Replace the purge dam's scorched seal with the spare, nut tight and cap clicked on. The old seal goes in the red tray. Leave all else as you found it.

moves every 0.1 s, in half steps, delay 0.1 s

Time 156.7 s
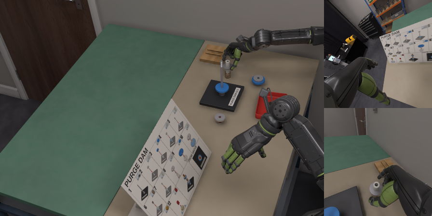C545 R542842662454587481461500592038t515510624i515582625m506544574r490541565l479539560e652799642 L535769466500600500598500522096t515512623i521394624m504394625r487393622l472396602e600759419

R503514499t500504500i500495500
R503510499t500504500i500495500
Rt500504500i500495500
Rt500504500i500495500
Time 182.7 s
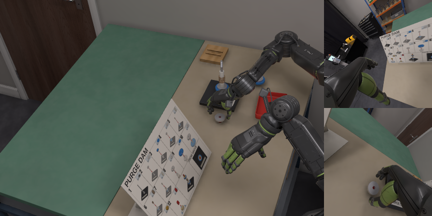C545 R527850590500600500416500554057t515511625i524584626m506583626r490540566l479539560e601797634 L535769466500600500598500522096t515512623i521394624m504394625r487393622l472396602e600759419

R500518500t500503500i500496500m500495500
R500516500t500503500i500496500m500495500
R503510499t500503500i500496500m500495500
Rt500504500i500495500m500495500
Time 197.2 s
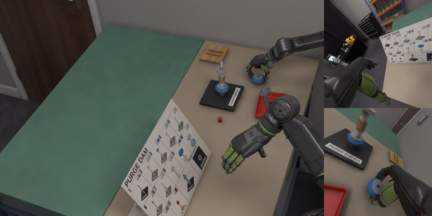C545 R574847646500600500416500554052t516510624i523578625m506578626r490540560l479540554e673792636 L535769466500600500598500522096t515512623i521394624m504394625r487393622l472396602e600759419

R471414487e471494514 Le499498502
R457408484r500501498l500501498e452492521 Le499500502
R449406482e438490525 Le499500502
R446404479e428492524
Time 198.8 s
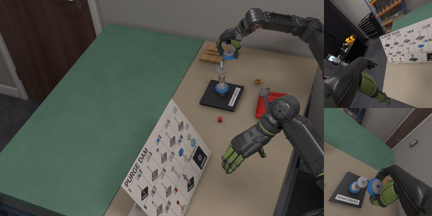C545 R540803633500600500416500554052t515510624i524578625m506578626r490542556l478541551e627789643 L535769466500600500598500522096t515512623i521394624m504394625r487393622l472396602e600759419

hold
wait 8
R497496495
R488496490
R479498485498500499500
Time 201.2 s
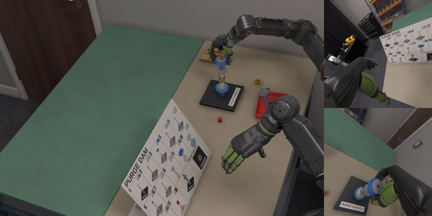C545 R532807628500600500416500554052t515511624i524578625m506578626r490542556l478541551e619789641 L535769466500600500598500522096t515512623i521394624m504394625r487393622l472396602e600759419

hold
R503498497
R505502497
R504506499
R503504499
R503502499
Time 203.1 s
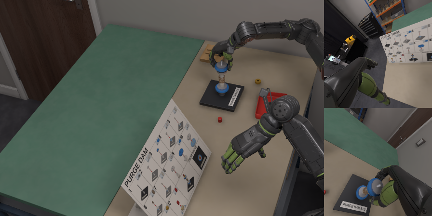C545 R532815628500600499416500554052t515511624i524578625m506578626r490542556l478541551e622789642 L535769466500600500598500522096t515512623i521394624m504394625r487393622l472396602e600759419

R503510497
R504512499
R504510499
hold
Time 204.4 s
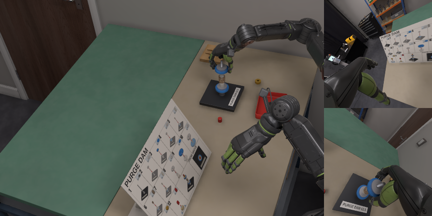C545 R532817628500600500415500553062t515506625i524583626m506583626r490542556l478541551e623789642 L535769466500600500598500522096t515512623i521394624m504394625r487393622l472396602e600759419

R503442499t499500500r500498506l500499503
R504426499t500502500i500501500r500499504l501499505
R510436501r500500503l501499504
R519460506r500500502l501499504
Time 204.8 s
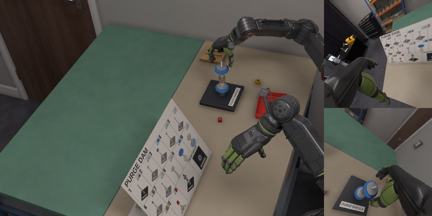C545 R533805628500600500415500553066t515506625i524587626m506587626r490540562l478540556e619789641 L535769466500600500598500522096t515512623i521394624m504394625r487393622l472396602e600759419

R534500511m500499500r500500502l500500502
R549534517r500500502
R564556524r500500502l500500501e593498512
R572564525
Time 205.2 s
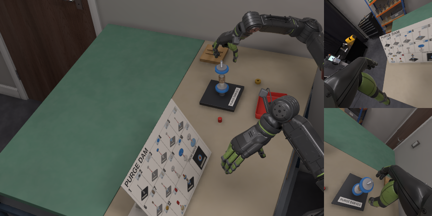C545 R542810632500600501415500553065t515507625i524587626m506587626r490540565l478539559e632788643 L535769466500600500598500522096t515512623i521394624m504394625r487393622l472396602e600759419

R574570525
R573572527
R571570526r500500501
R573568527500502500500
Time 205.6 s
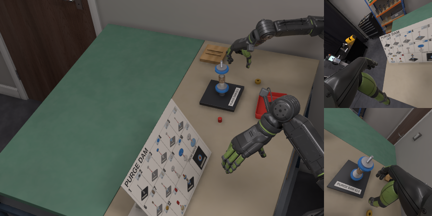C545 R558826639500600500415500553065t515507625i524587626m506586626r490540566l478539560e654787642 L535769466500600500598500522096t515512623i521394624m504394625r487393622l472396602e600759419

R573570527
R571570526e575504473
R562572523e558512476
R549572517
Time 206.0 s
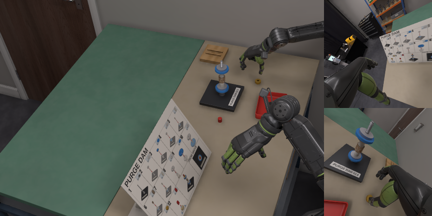C545 R571840644500600500416500554065t515507625i524587626m506586626r490540566l478539560e670787637 L535769466500600500598500522096t515512623i521394624m504394625r487393622l472396602e600759419

R529558509
R511538504
R502518501
hold
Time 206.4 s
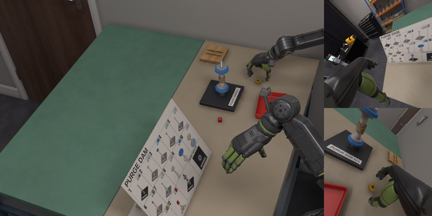C545 R576851646500600500416500554065t515507625i524587626m506586626r490540566l478539560e673788636 L535769466500600500598500522096t515512623i521394624m504394625r487393622l472396602e600759419

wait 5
R501498498
hold
R501498498
hold
hold
R498504499t500504500i500496500m500495500
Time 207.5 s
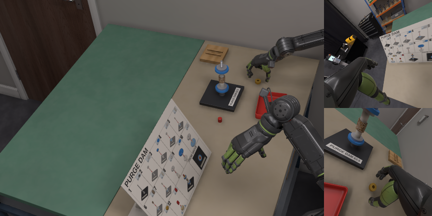C545 R576852646500600500416500554065t515507625i524587626m506586626r490540566l478539560e673788636 L535769466500600500598500522096t515512623i521394624m504394625r487393622l472396602e600759419

R496512499
R497518497t500504500i500496500m500495500
R497520497t500504500i500496500m500494500
R499516497t500504500i500495500m500494500
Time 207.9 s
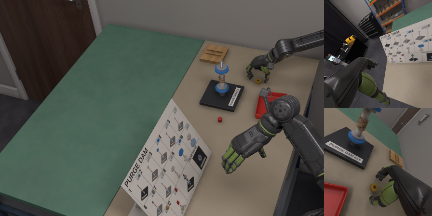C545 R575855646500600500416500554056t515511625i524583626m506581626r490540566l478539560e671789636 L535769466500600500598500522096t515512623i521394624m504394625r487393622l472396602e600759419

R501508498t500504500i500495500m500494500
R501502498t500504500i500495500m500494500
Rt500504500i500494500m500494500
R501498498t500504500i500494500m500494500
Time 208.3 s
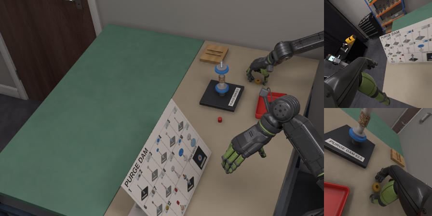C545 R575857646500600500416500554042t516516625i524575626m506572626r490540566l478539560e671790637 L535769466500600500598500522096t515512623i521394624m504394625r487393622l472396602e600759419

Rt499504500i500494500m500494500
Rt499505500i500494500m500494500
Rt500505500i500494500m500494500
Rt500505500i500494500m500494500
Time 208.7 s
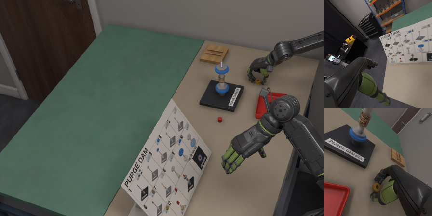C545 R575857646500600500416500554029t515522625i524567626m506564626r490540566l478539560e671790637 L535769466500600500598500522096t515512623i521394624m504394625r487393622l472396602e600759419

Rt500505500i500494500m500494500
Rt500506500i500494500m500494500
Rt500501500i500494500m500499499
Ri500494500
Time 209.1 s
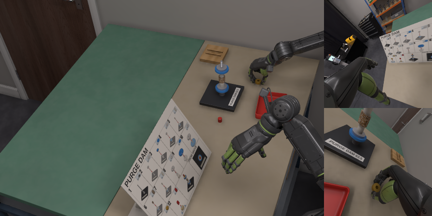C545 R575857646500600500416500554021t515524625i524561626m506561627r490540566l478539560e671790637 L535769466500600500598500522096t515512623i521394624m504394625r487393622l472396602e600759419

Rt500505499i500498499m500496498
Rt501511498i499498499m500493498r500501499l501500499
Rt501514497i499497498m500493498r500500497l501500497
Rt501513497
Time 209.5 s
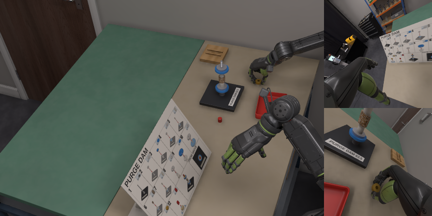C545 R575857646500600500416500554020t515525625i524559626m506560626r490540566l479539559e671790637 L535769466500600500598500522096t515512623i521394624m504394625r487393622l472396602e600759419

Rr500500497l501500497
R501496498t500511498i499496499r500500497l501500497
R501486498i499495499r500500497
R501474498
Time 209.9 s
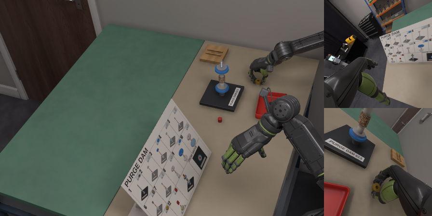C545 R575856646500600500416500554020t515525625i524560626m507560626r490540561l480539555e671789637 L535769466500600500598500522096t515512623i521394624m504394625r487393622l472396602e600759419

R495452496500494500500r500500497l500500498e501492498
R487434496500488500500e500490500
R475432494500478500500e488490505
R464438493500470500500r500501499l500501499e478492510
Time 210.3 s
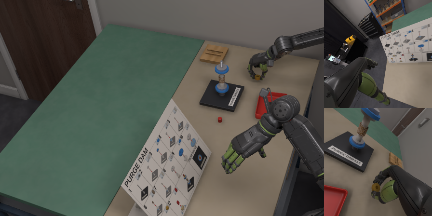C545 R572844646500600500411500546019t515525625i524559626m507560626r490539558l479539553e670787637 L535769466500600500598500522096t515512623i521394624m504394625r487393622l472396602e600759419

R458446493500466500500
R456446493500464500500
R456448493500464500500r499501499l500501499
R456448493500464500500
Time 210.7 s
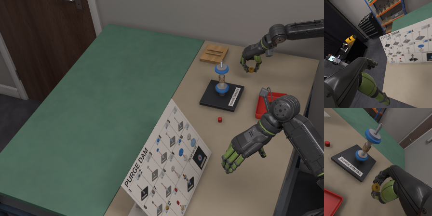C545 R562833644500600500402500521019t515525625i524559626m507560626r490541558l479541552e663786640 L535769466500600500598500522096t515512623i521394624m504394625r487393622l472396602e600759418

R457448491502464501500
R457448491501462503500r500502499
R459450491499462502500
R458450493500464500500t501512497e431512512
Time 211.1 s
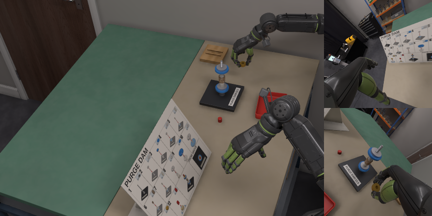C545 R553823643500600500400500493019t515525625i524559626m507560626r490542556l478541551e651788643 L535769466500600500598500522096t515512623i521394624m504394625r487393622l472396602e600759418

R456450493500464500500t501513497i499495498m499493497l500501500
R457448491500464500500t501511497
R459448491500464500500t501512497
R459450491500464500500t501511498m500494498
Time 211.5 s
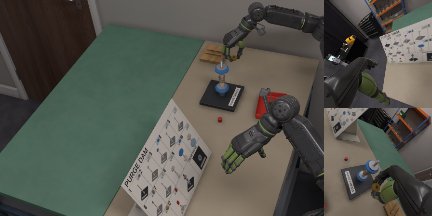C545 R543812641500600500406500466019t515525625i524559625m506560626r490543556l478542551e635789644 L535769466500600500598500522096t515512623i521394624m504394625r487393622l472396602e600759419

R459450491500464500500t500512498
R462454488502466501500t500513497m500493497
R469464480502472501500t500512497m500494497
R475474471500478500500m500494498
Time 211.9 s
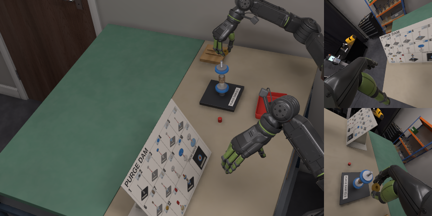C545 R534803638500600500417500444019t515526625i524559625m506560626r490543556l478542551e617789641 L535769466500600500598500522096t515512623i521394624m504394625r487393622l472396602e600759419

R486486471500488500500
R496494474t500511498
R501498484
R504498493500500500500
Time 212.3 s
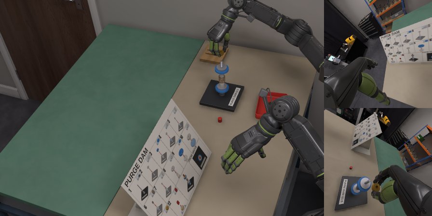C545 R532801633500600500420500440019t515525625i524559625m507560627r490543556l478542551e614789640 L535769466500600500598500522096t515512623i521394624m504394625r487393622l472396602e600759419

hold
hold
hold
hold
hold
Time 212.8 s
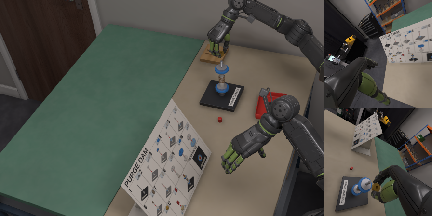C545 R532802633500600500420500440019t515525625i524559625m507560627r490543556l478542551e614789640 L535769466500600500598500522096t515512623i521394624m504394625r487393622l472396602e600759419

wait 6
R502496492502498501500
R504496487503498503500
R502496480503500503500
R503496478505500504500
R503498476505500504500
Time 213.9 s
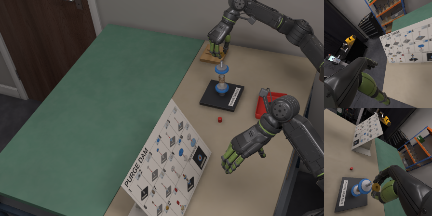C545 R532801631499600502421500439019t515525625i524559625m507560627r490543556l478542551e615789640 L535769466500600500598500522096t515512623i521394624m504394625r487393622l472396602e600759419

R505500478503500503500
R503502484501500503500
R503504490501500503500
R503504497
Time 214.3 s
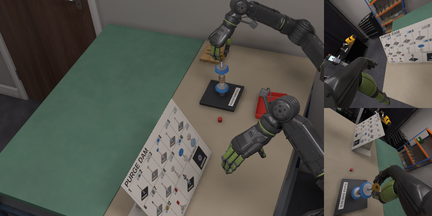C545 R532802627496600504421500439019t515525625i524559625m507560627r490543556l478542551e617789641 L535769466500600500598500522096t515512623i521394624m504394625r487393622l472396602e600759419

R503504499
R503506499t501511497
R503508497
hold
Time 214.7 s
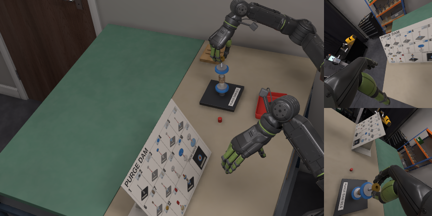C545 R532804627496600505421500439019t515526625i524559625m507560627r490543556l478542551e619790641 L535769466500600500598500522096t515512623i521394624m504394625r487393622l472396602e600759419

hold
hold
R502506501495500496500t501514497i499494498m499492497
R500516500490500493500t502515496
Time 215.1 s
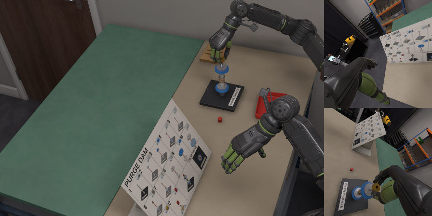C545 R532805627496600504421500439019t515526625i524559625m506560627r490543556l478542551e618790641 L535769466500600500598500522096t515512623i521394624m504394625r487393622l472396602e600759419

R501522498i498494498
R503520499
R504514501500502500500
R503508503500510500500
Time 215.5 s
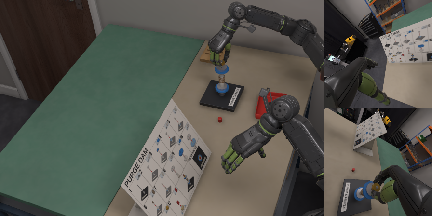C545 R532810627500600500421500439019t516526624i524560625m506560627r490543556l478542551e619790642 L535769466500600500598500522096t515512623i521394624m504394625r487393622l472396602e600759419

R504502501500546500500t500515497i499493498
R504498501501584498500t499516496i499492497m500492496
R504498501501600498500t499518495i499491497m500491496
R504500501500604500500t500519495i498490497m500489495
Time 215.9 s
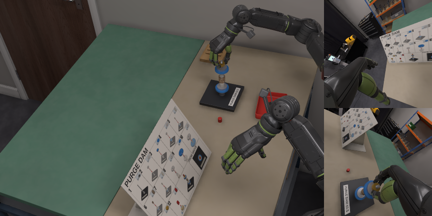C545 R532811627501600500403501477019t515527625i524560625m506560626r490543556l478542551e626789643 L535769466500600500598500522096t515512623i521394624m504394625r487393622l472396602e600759419

R504498499500604500500
R504498499500604500500
R503500497500604500500
R503500497501598498500
